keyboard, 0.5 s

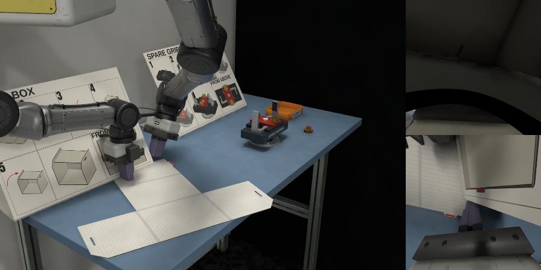R -140 557 1225, -27 91 -31, -76 0 65, 0. L -207 567 1101, 3 100 -2, 68 0 73, 0. Base. Camera 584, 0 38 93, 100 0 0

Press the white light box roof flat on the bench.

R> a1 s1
